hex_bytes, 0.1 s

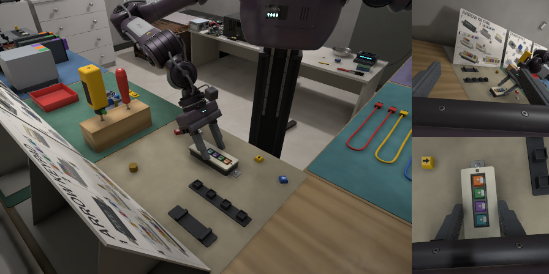R 20 467 564, 38 85 -37, -68 -1 -73, 49. L 424 229 389, -98 7 -20, -21 -39 90, 110. Camera 501, 0 60 80, 100 0 0

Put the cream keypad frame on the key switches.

800800800800800800772800800800800800800000
